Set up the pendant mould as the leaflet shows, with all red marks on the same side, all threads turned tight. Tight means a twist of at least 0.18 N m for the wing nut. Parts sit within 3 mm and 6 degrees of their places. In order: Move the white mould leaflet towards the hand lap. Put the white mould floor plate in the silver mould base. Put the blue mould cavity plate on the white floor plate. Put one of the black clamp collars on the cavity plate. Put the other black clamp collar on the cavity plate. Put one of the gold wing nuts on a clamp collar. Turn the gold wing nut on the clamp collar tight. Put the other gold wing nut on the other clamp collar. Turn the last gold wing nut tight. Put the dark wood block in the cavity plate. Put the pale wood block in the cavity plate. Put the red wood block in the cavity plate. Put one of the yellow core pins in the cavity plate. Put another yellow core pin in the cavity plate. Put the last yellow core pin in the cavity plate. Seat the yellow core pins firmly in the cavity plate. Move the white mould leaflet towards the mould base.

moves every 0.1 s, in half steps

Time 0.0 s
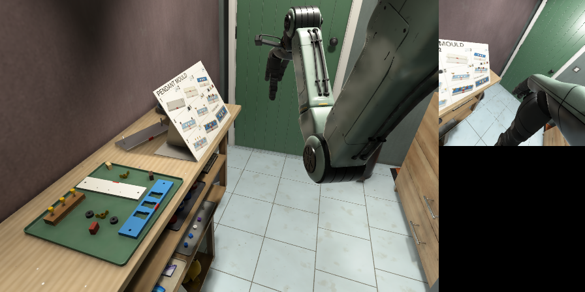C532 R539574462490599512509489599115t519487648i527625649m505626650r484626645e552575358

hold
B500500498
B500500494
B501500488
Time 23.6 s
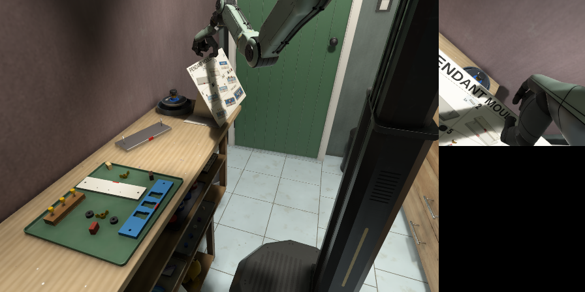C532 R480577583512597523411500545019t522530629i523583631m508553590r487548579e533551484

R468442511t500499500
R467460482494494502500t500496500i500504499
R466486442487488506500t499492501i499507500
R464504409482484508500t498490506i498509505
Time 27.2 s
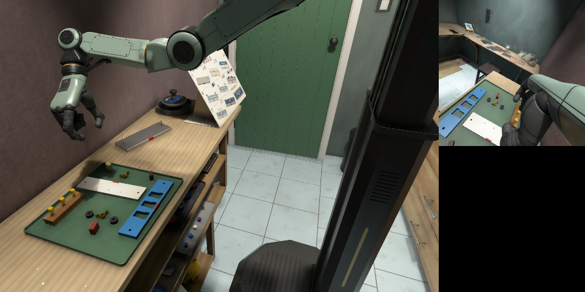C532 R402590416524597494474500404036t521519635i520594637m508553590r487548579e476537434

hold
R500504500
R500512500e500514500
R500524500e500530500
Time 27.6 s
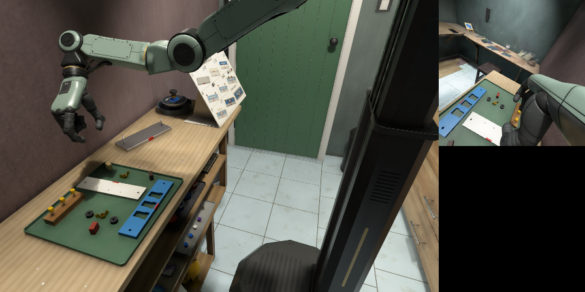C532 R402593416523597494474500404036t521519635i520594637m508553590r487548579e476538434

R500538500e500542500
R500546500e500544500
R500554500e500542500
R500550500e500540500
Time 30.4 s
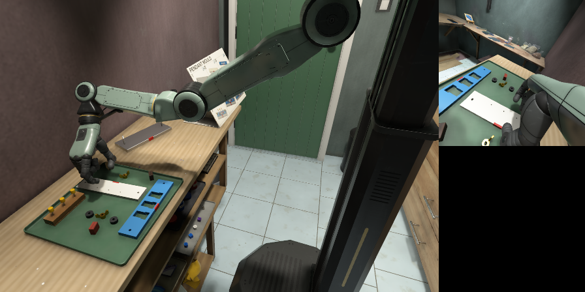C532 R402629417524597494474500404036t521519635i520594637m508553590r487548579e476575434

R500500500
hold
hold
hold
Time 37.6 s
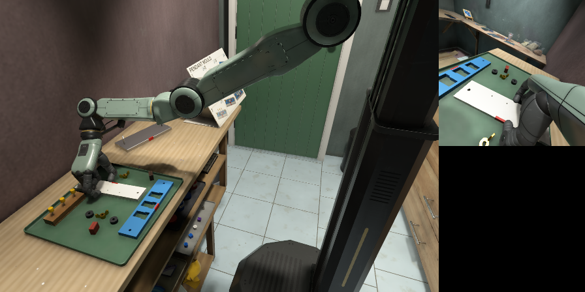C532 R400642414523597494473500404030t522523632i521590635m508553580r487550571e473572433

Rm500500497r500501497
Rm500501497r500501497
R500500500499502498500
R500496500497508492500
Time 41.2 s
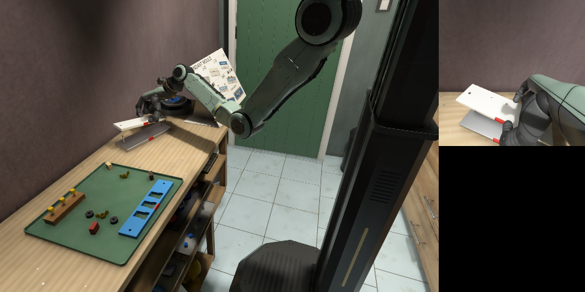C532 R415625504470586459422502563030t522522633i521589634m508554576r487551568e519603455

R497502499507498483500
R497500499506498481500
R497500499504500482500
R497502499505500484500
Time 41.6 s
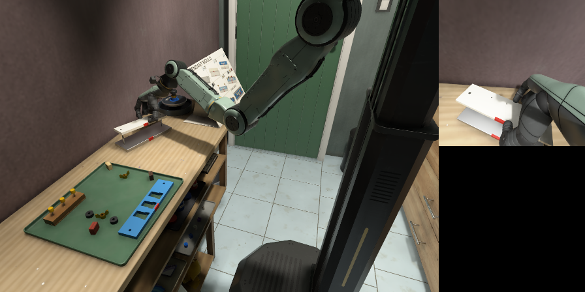C532 R415626504482591463423510563030t522522633i521589634m508554576r487551568e514601456

R499500498
hold
hold
hold
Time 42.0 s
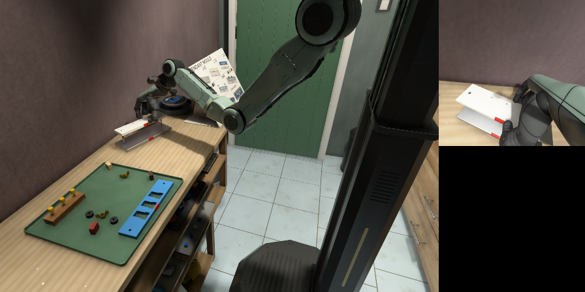C532 R415626504484592464423511563030t522522633i521589634m508554576r487551568e512600456

R500500500499500498500
hold
hold
R500498500
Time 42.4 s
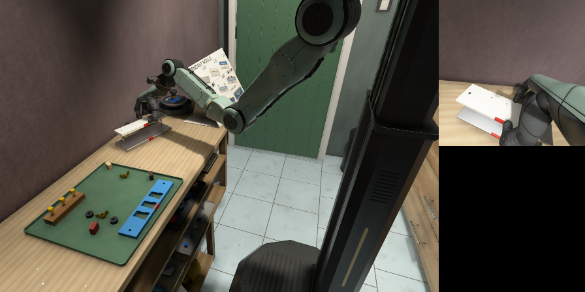C532 R415626504485592464423512563030t522522633i521589634m508554576r487551568e512599456

hold
hold
hold
hold
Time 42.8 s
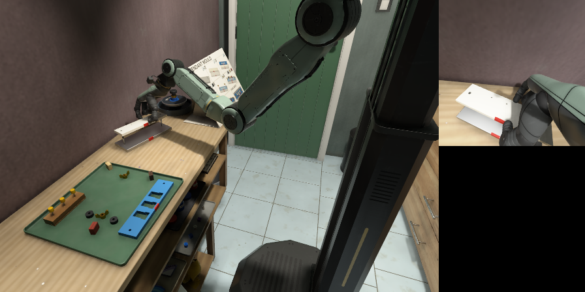C532 R415626504485592464423512563030t522522633i521589634m508554576r487551568e512599456

hold
R499498498
hold
hold
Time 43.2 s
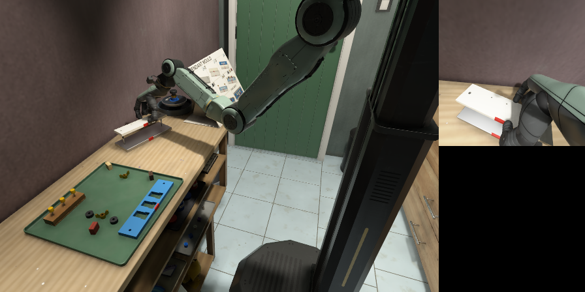C532 R415626503485592464423512563030t522522633i521589634m508554576r487551568e512599456

hold
R501506502
R503512501502500499500t501520493i502484496
R502512499
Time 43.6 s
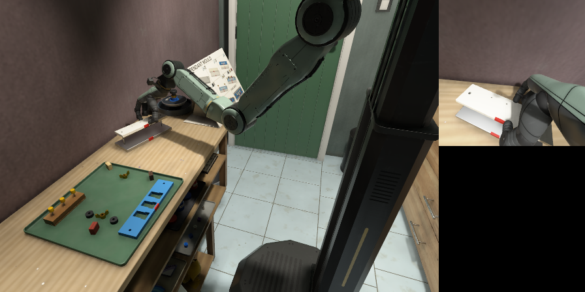C532 R416628504485592464423512563030t521522633i521589634m508554576r487551568e512600456

R499508498
R500506500
R500506500
R500506500
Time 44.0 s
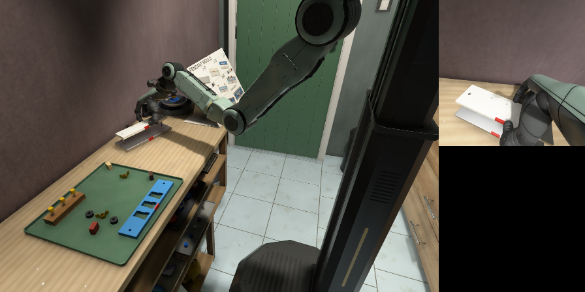C532 R415629504485592464423512563030t521522633i521589634m508554576r487551568e513600455

R500506500
hold
hold
hold
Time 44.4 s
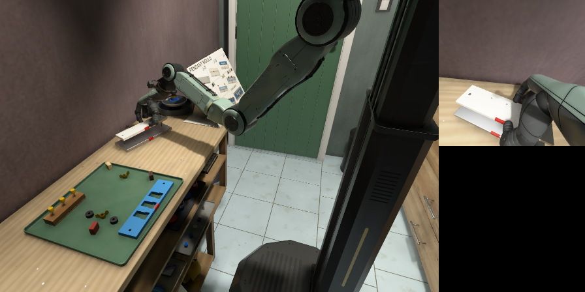C532 R415630504485592464423512563030t521522633i521589634m508554576r487551568e513600455

hold
hold
R500504500
R501510497
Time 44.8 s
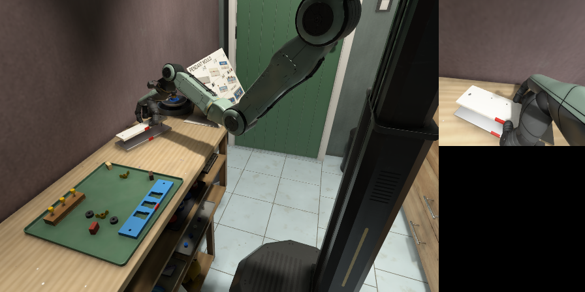C532 R416631504485592464423512563030t521522633i521589634m508554576r487551568e513600455

R501510497500498500500
R502508499501496502500
R500504500501500502500
R498504501500504500500
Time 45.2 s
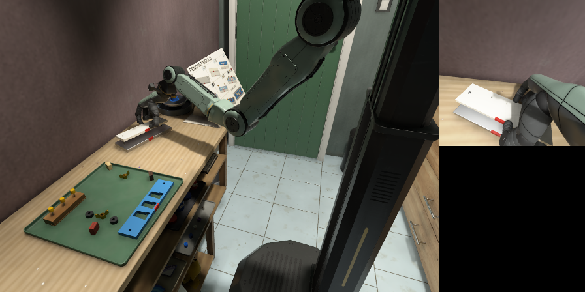C532 R415632503485592465423511563030t521523633i521589634m508554576r487551568e514601455

R497502499
R501502497500496500500
R502500499500498500500
R501502502
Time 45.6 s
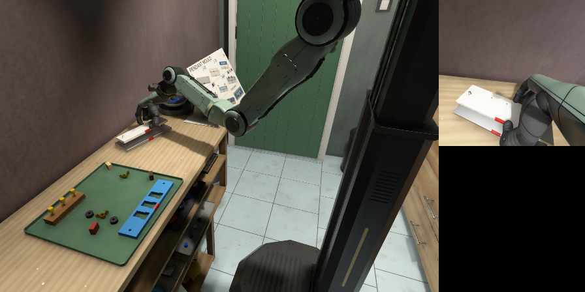C532 R415633503485592465423511563030t521523633i521589634m508554576r487551568e514601454

R500508500
R502514499
R500516500
R500516500
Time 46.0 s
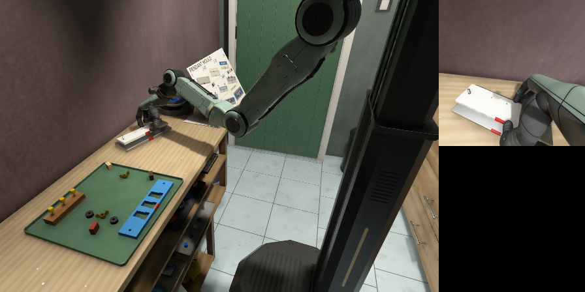C532 R415636504485592465423512563030t521523633i521589634m508554576r487551568e514601454

R500514500
R500514500
R500510500
R500504500
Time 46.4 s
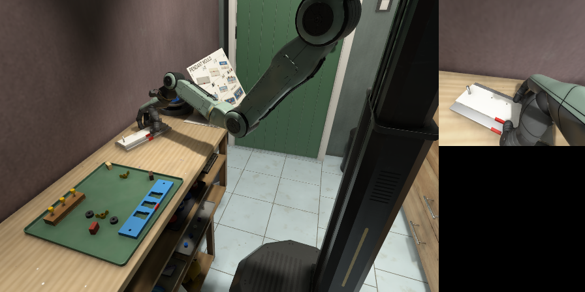C532 R415639504485592465423511563030t521523633i521589634m508554576r487551568e514602454

R502502499
hold
hold
Rt502515495i502488497
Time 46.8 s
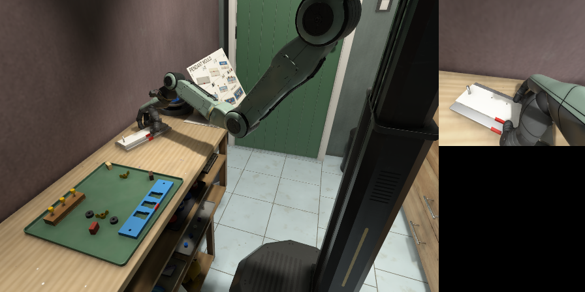C532 R415639503485592465423511563030t521523633i521589634m508554576r487551568e515602454

R500500500t501505499i501496500
R500498500t500500501i500500501
R499496498
R499488498t499500501i499500501
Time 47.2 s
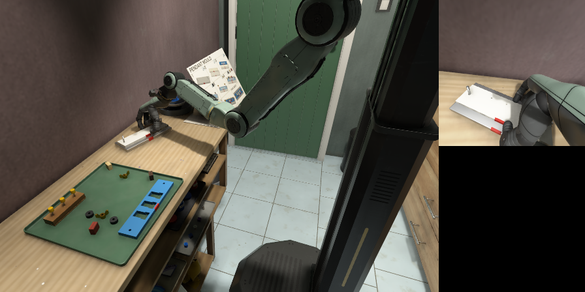C532 R416638503485592465423511563031t521522634i521591635m508554576r487551568e515602454

R500476500t499499502i499500502
R500464500
R503458495t500498502i500501501m500499504r500499503
R508456468499496503500t500498501i500502500m500500507r500499506
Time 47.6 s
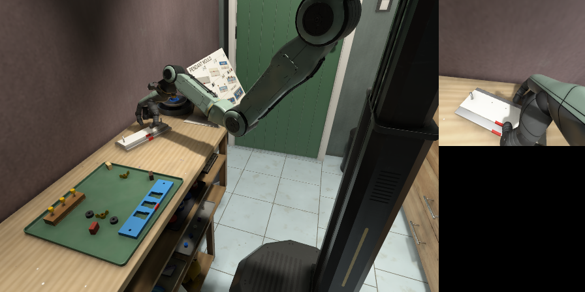C532 R416630502485592465423511562033t520520636i521591637m508553578r487551569e514601454

R515456436499492504500t500498500i500503500m500500507r500499506
R522462415504494507500m500500507r500499507
R527466403511494509500t500499499m500499506r500499506
R528474394516494511500m500499505r500499505
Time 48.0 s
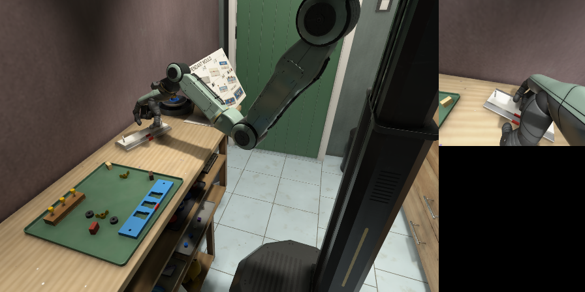C532 R421622483480593470419502559035t521519636i521593637m508553588r487549578e520608444

R529484389522496516500
R530492387517494513500
R531498384500488506500
R529502383488484502500
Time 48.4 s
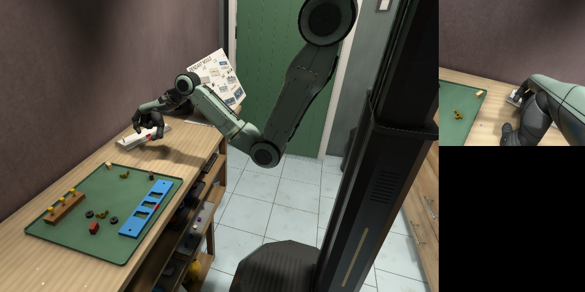C532 R428620458474593476416491554035t521518635i521593637m508552589r487549580e534616429

R529504383483482499500
R529504385480480498500
R531506382480480498500
R531510382482480497500
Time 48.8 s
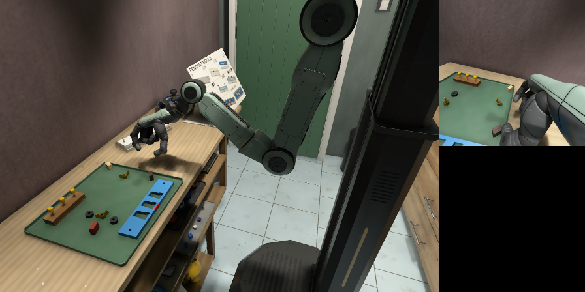C532 R434621432479590461410498543035t521518635i521593637m508552589r487549580e543618422

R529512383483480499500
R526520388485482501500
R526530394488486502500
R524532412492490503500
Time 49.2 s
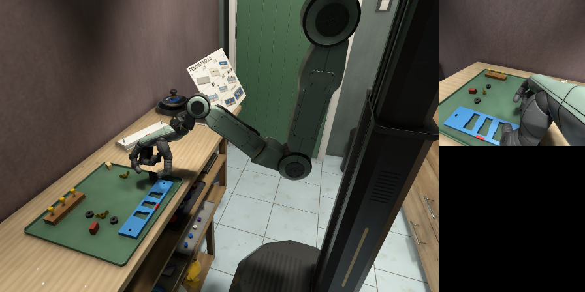C532 R441626408484586451405501532035t521518635i521593637m508552589r487549580e553619418

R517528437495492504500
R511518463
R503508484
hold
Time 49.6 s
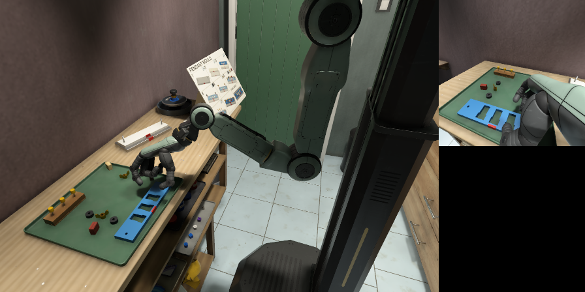C532 R443629401484585450405500530035t521518635i521593637m508552589r487549580e559619416

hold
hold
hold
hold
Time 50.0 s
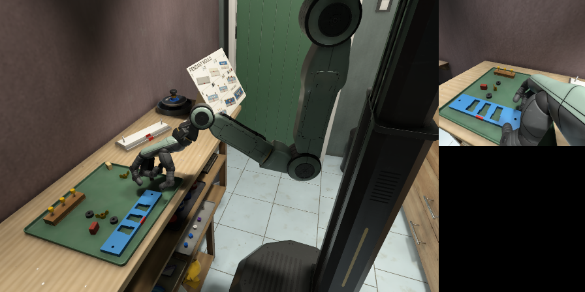C532 R442629401484585450405500530035t521518635i521593637m508552589r487549580e559619416

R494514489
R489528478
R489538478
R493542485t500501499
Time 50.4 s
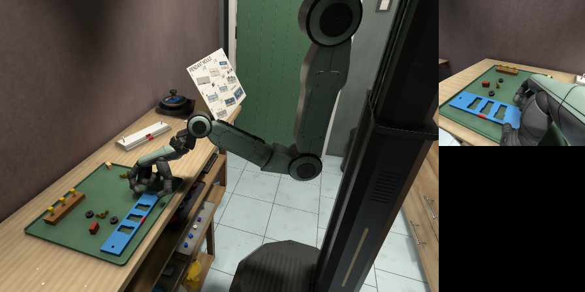C532 R440635397484585450404500530035t521519635i521593637m508552589r487549580e560619416

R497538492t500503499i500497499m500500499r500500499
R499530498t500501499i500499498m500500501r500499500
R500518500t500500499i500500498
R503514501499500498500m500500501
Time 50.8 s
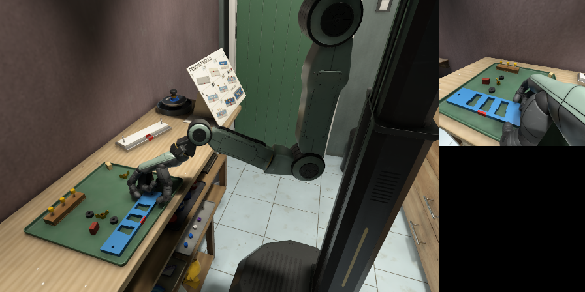C532 R440640397483585450404499530033t521520634i522592634m508552590r487548580e561619416

Rt501502495i500498496
Rt501504495i500495496r500501500
Rt501505496
Ri500496500
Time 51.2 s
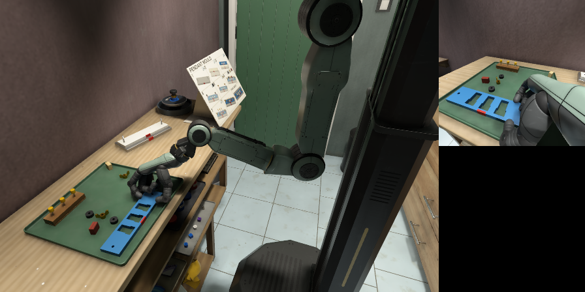C532 R440641397484585449404499530027t522524629i522587630m508552590r487549580e562619416

Rt501502500i501496501
R502502499t500502500i500496501
Rt500503500i500495501
Rt500503500i500495500
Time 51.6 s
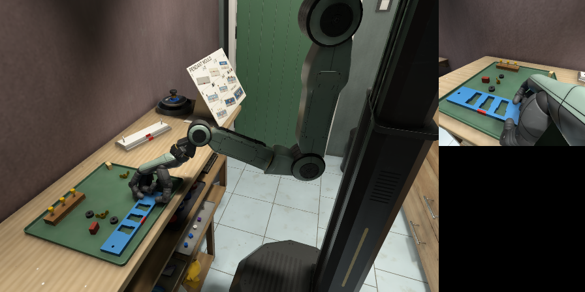C532 R440641397484585449405500530022t522526629i523582630m508552590r487549580e562619416

Rt500500499i500495500
Ri500495500
Rt500499500i500495501
Ri500495500
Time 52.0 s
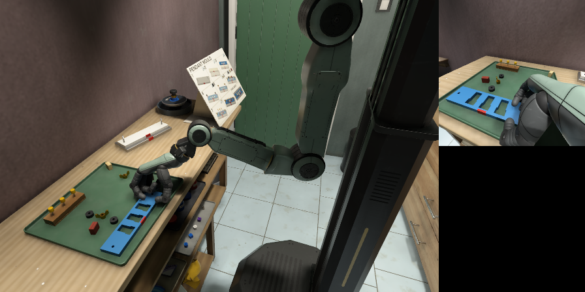C532 R440641397484585449405500530019t522526629i523576631m508552590r487549580e562619416

Ri501495500
Ri501495500
Ri500495500
Ri500495501
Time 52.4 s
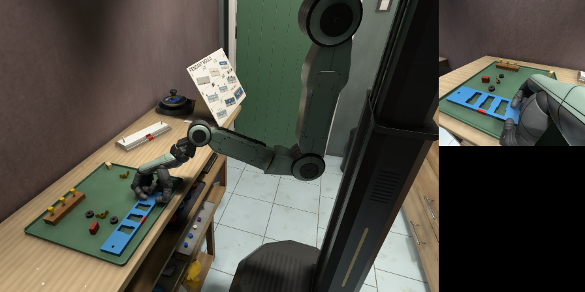C532 R440641397484585449405500530016t522526629i524570630m508552590r487549580e562619416

Ri500495500
Ri501495500
Rt500501500i500498500
Rt501508498i501495497m500500498r500500498
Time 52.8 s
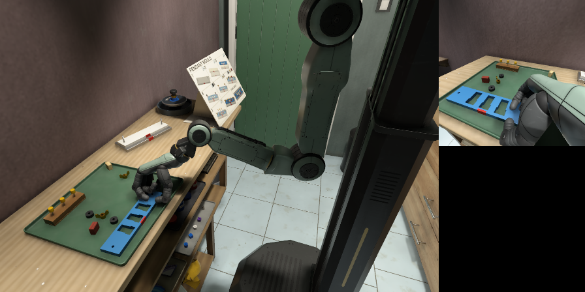C532 R440641397484585449405500530013t522527629i525565630m508552590r487549580e562619416

Rt501515496i502489494m500499496r500500496
Rt502516495i503487492
Rt501515495i502488494m500500496r500500496
Rt501514496i502492497m500500496r500500497
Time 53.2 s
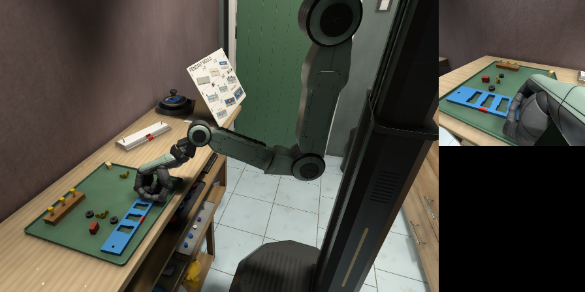C532 R440641397484585449405500530000t523541625i527556626m508552585r487549575e562619416

Rt499498503i499507505m500501504r500500504
Rt499501503
Rt499504502i499506503
R500498500t499504501i498508501
